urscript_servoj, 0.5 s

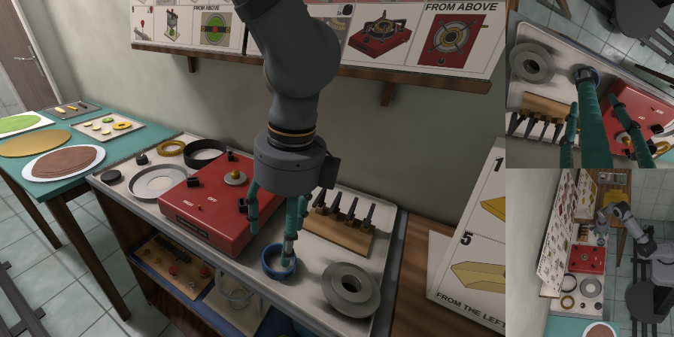R joints -9 51 53 93 -10 41 57, 519 -251 87, 0 1 -100, -94 34 1, 84. Torso joints 830. Base. Camera 250 -372 434, 69 46 -56, 56 -83 0
servoj([-0.1516, 0.8874, 0.9178, 1.6166, -0.1818, 0.7127, 0.9940])
rq_move(88)
set_torso([0.830])
set_base([0.000, 0.000, 0.0000])

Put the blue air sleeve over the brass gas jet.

servoj([-0.1410, 0.8851, 1.0000, 1.6042, -0.1574, 0.6282, 0.9224])
set_base([0.000, 0.000, -0.0003])
